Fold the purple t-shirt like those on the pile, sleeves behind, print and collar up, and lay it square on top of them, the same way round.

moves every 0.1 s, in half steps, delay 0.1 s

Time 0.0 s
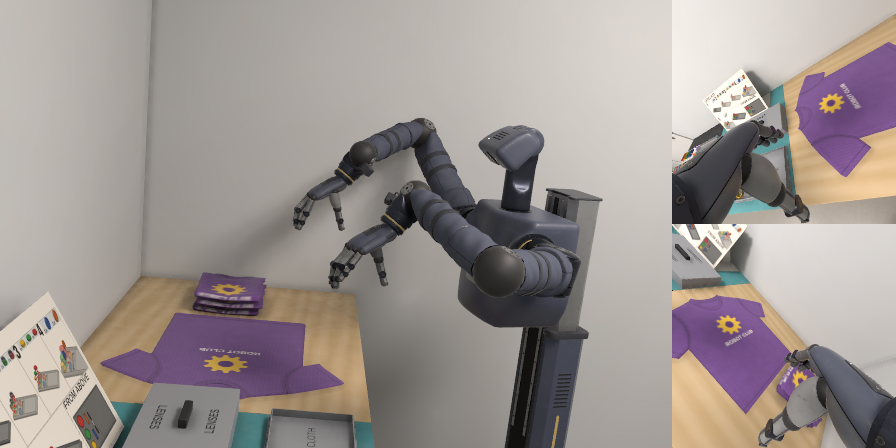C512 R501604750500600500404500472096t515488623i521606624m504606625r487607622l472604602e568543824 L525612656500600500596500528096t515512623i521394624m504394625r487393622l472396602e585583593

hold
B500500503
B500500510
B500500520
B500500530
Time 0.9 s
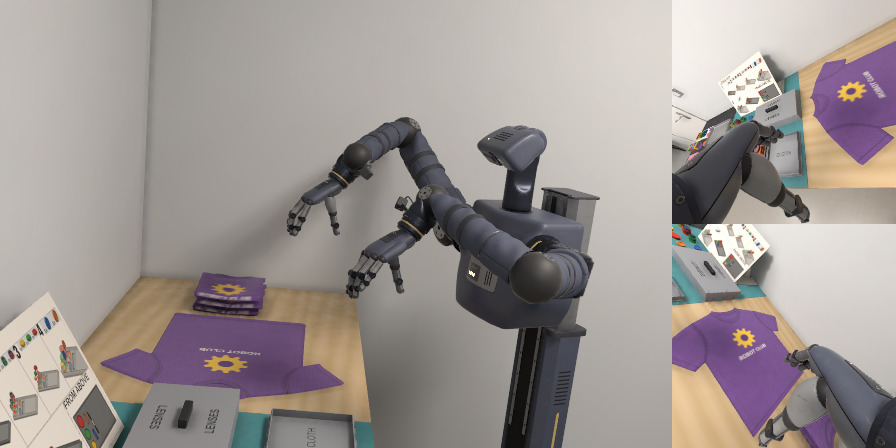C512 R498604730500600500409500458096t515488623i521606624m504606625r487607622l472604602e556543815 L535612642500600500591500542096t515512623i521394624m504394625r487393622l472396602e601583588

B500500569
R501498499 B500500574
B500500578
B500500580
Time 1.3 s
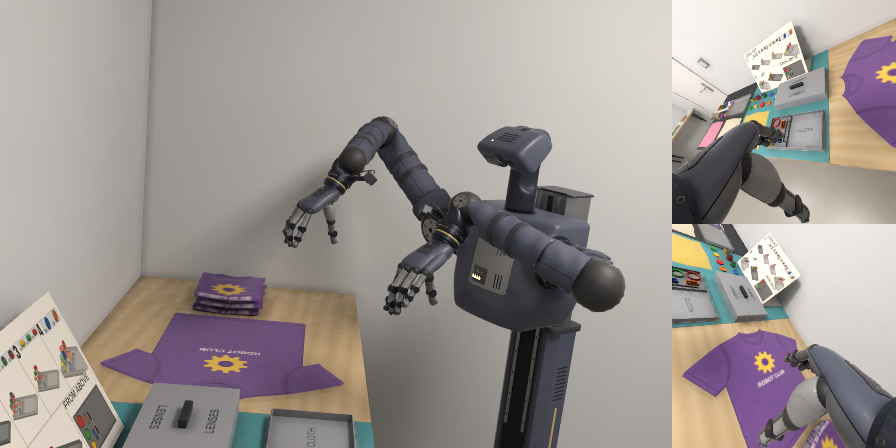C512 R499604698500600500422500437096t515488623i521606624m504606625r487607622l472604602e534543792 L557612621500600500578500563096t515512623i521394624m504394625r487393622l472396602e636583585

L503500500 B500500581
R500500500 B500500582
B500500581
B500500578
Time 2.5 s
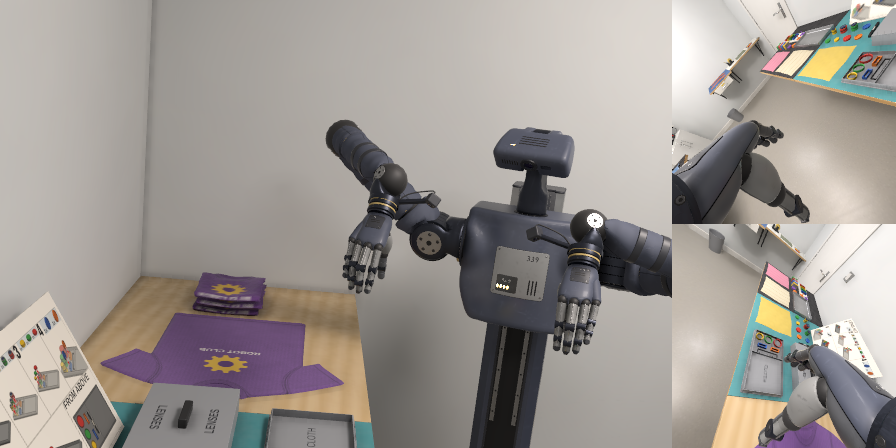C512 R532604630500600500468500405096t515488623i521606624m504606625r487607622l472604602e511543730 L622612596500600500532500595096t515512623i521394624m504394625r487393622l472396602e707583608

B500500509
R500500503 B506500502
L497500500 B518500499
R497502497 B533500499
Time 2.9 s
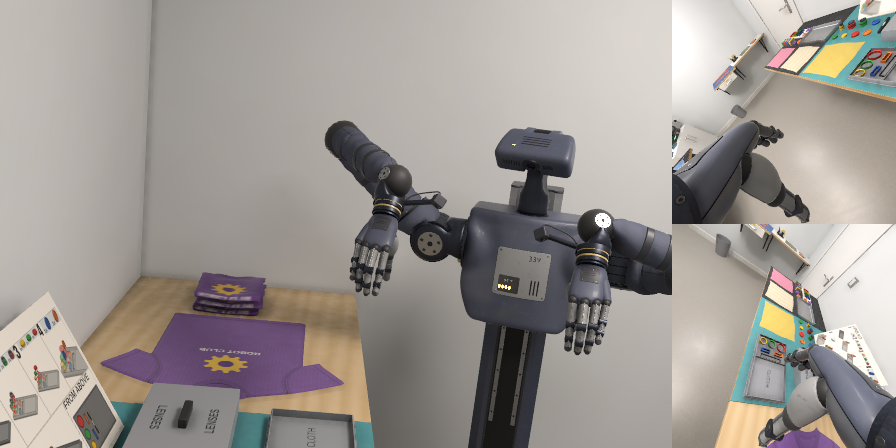C512 R534603627500600500470500405096t515488623i521606624m504606625r487607622l472604602e510543725 L624612595500600500530500595096t515512623i521394624m504394625r487393622l472396602e710583610

B546500499
B554500499
B556500500
B553500500
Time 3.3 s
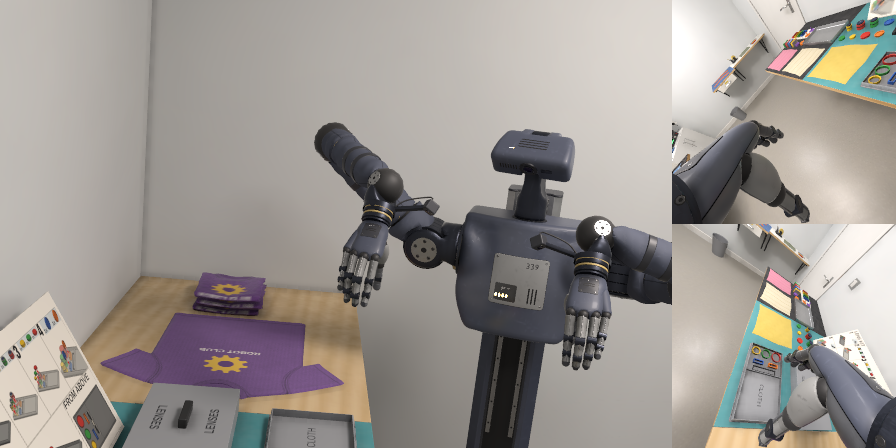C512 R526604604500600500470500405096t515488623i521606624m504606625r487607622l472604602e503543702 L617612572500600500530500595096t515512623i521394624m504394625r487393622l472396602e703583587

B544500500
B531500499
B515500500
hold
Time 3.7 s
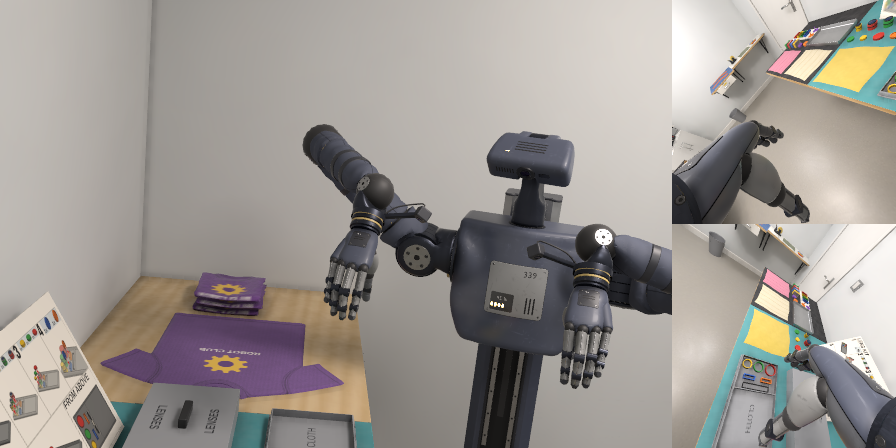C512 R521604591500600501470501405096t515488623i521606624m504606625r487607622l472604602e499543690 L612613558500600501530499595096t515512623i521394624m504394625r487393622l472396602e699583575

hold
hold
hold
hold
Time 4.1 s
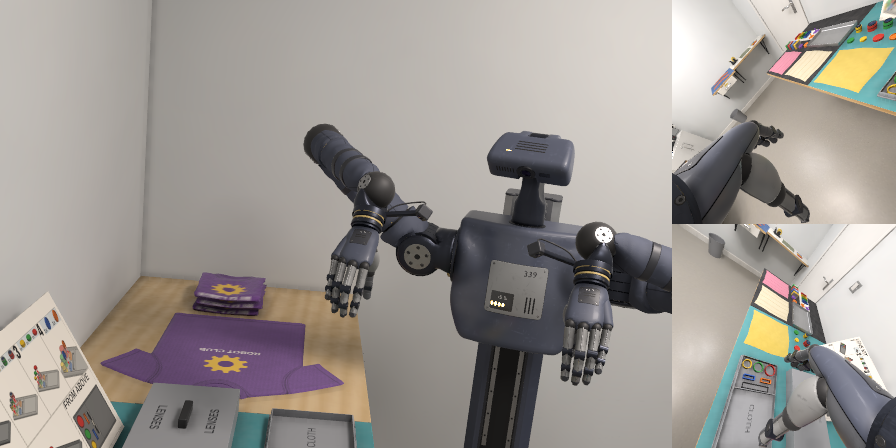C512 R522604592500600500470500405096t515488623i521606624m504606625r487607622l472604602e498543689 L613612559500600500530500595096t515512623i521394624m504394625r487393622l472396602e698583574

hold
hold
hold
R497500500
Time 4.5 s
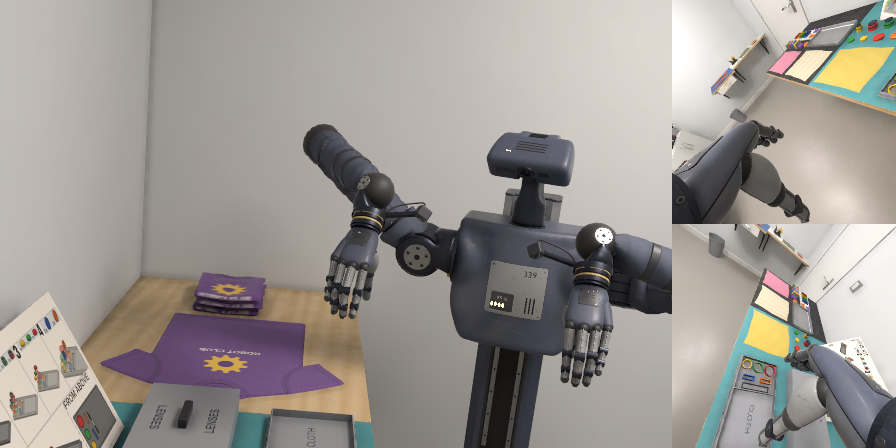C512 R522604592500600500470500405096t515488623i521606624m504606625r487607622l472604602e498543689 L613612559500600500530500595096t515512623i521394624m504394625r487393622l472396602e699583574

R487498501499502501500
R473492504496506501500
R459488509494508500500
R444486514493510501500e477536533
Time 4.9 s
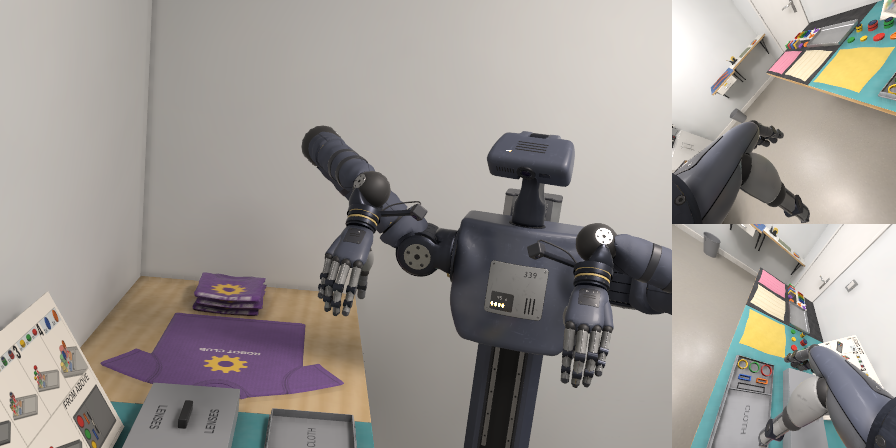C512 R517602592500600498467498406096t515488623i521606624m504606625r487607622l472604602e497546692 L613612559500600500530500595096t515512623i521394624m504394625r487393622l472396602e699583574

R433486517493512501500e472546538
R423490521492514500500e471554542
R416496525492514500500e469564543
R414504529493516498500e469576540
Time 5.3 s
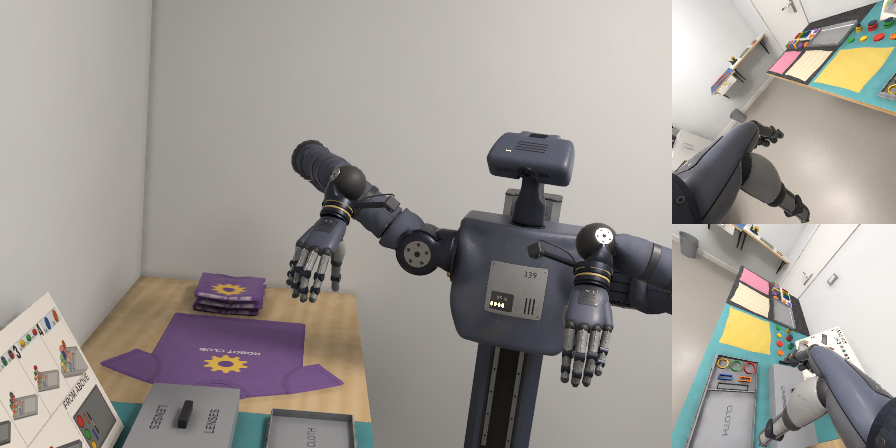C512 R503600596499600492459492409096t515488623i521606624m504606625r487607622l472604602e492554699 L613612559500600500530500595096t515512623i521394624m504394625r487393622l472396602e699583574

R416514528494516497500e468588533
R420524524494514497500e470596523
R427536520496512496500e473602515
R439548511500510494500e475608499
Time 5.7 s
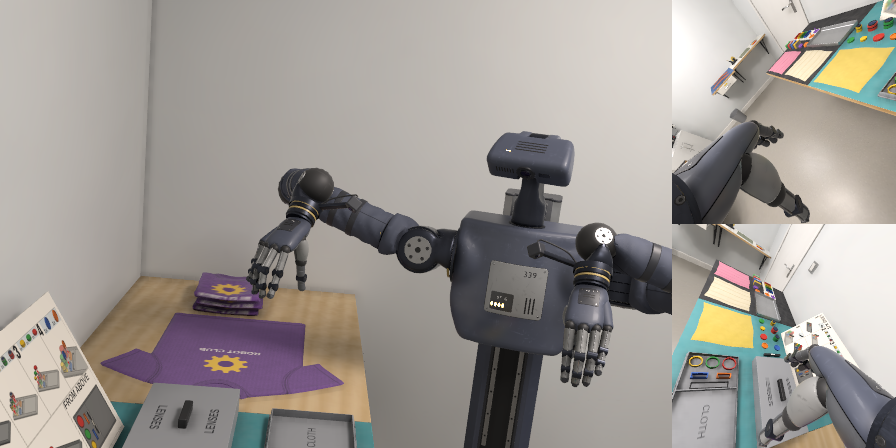C512 R483605602501599487448489415096t515488623i521606624m504606625r487607622l472604602e484579707 L613612559500600500530500595096t515512623i521394624m504394625r487393622l472396602e699583574

R455558499502506493500e476610481
R471562487504504493500e481610466
R488562473504500493500e488606450
R505562462504494496500e496600435
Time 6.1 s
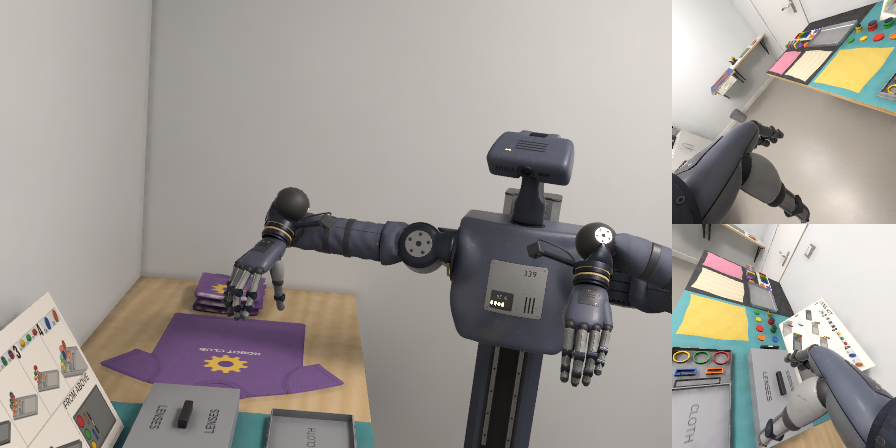C512 R477616600506599488445493417096t515488623i521606624m504606625r487607622l472604602e480597703 L612612559500600500530500595096t515512623i521394624m504394625r487393622l472396602e699583574

R522554451506490497500e500590425
R535542441507488499500e506574414
R545532435507486502500e511560410
R554524435506486503500e516550407
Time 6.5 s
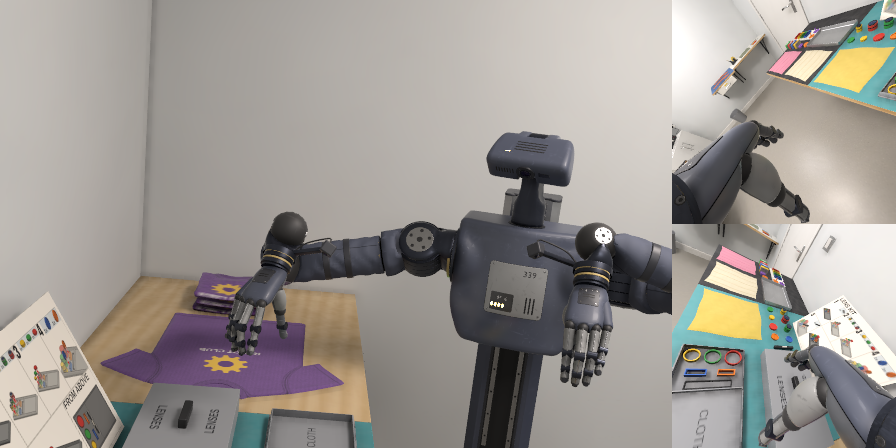C512 R482627589509599493452498413096t515488623i521606624m504606625r487607622l472604602e480616687 L612612559500600500530500595096t515512623i521394624m504394625r487393622l472396602e698583574

R558514436506484506500e520540411
R559506441504484507500e522526416
R558498448503486509500e523516423
R552494456503488509500e523510431
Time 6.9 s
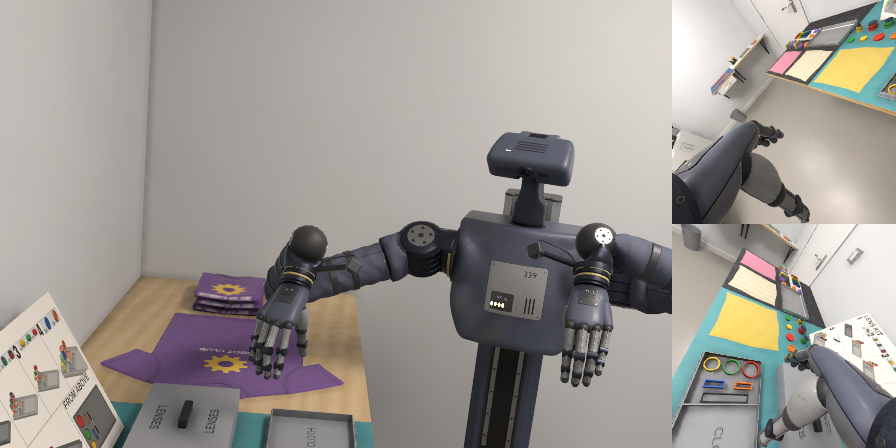C512 R494630576506600498462500408096t515488623i521606624m504606625r487607622l472604602e484624668 L613612559500600500530500595096t515512623i521394624m504394625r487393622l472396602e698583574

R546492464501488507500
R536494474501490504500
R524494482501494504500
R514496489
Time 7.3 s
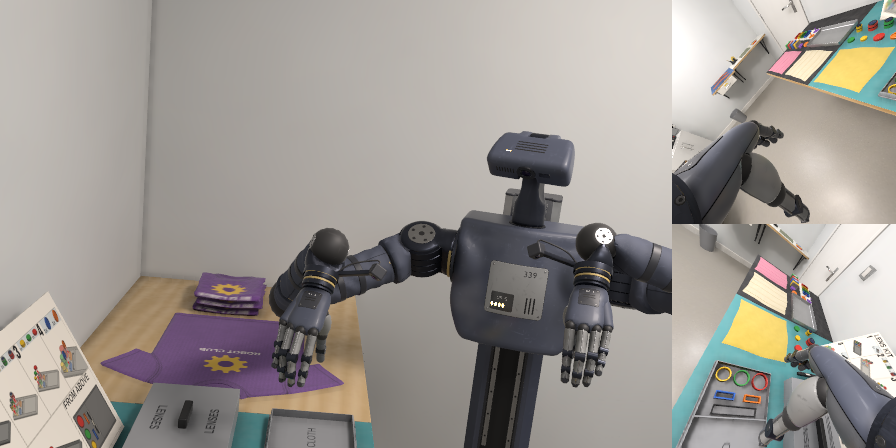C512 R503628568501600500470500405096t515488623i521606624m504606625r487607622l472604602e489625654 L613612559500600500530500595096t515512623i521394624m504394625r487393622l472396602e698583574

hold
hold
hold
B500500498
B500500493
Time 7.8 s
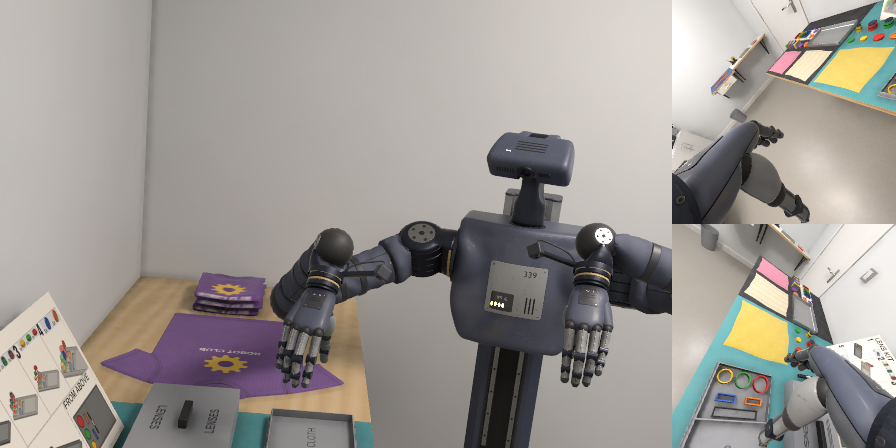C512 R504628568500600500470500405096t515488623i521606624m504606625r487607622l472604602e489625653 L613612559500600500530500595096t515512623i521394624m504394625r487393622l472396602e699583574

B500500485
B500500476
R497500503 B500500467
L496500501 B500500460
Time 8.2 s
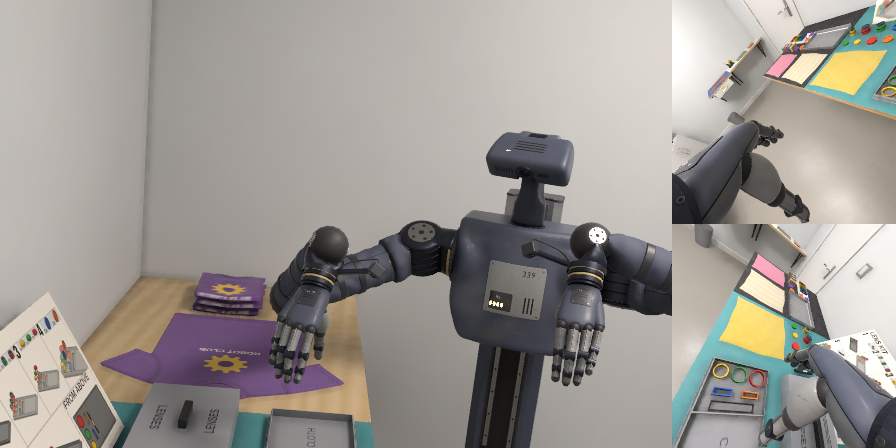C512 R498628574500600500465500406096t515488623i521606624m504606625r487607622l472604602e487625662 L606612560500600500535500594096t515512623i521394624m504394625r487393622l472396602e691583569

B500500453
R499500501 B500500447
B500500441
B500500435
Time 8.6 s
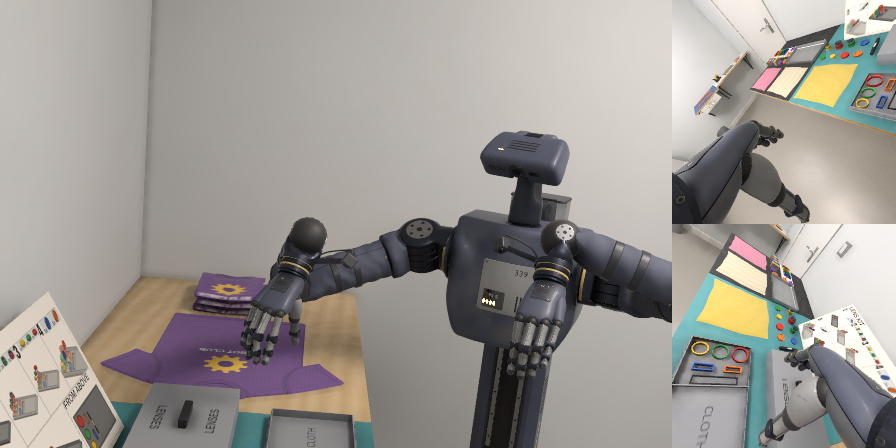C512 R483628593500600500451500413096t515488623i521606624m504606625r487607622l472604602e486625683 L588612563500600500548500588096t515512623i521394624m504394625r487393622l472396602e672583559

B500500430
R500500503 B500500425
B500500422
B500500420
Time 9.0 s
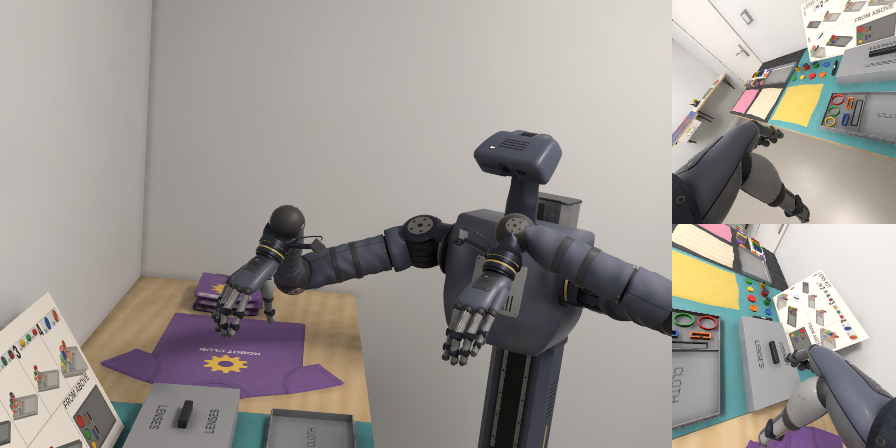C512 R469628620500600500436500423096t515488623i521606624m504606625r487607622l472604602e487625705 L566612571500600500564500577096t515512623i521394624m504394625r487393622l472396602e652583552

B500500418
B500500416
B500500416
L500498503 B500500417
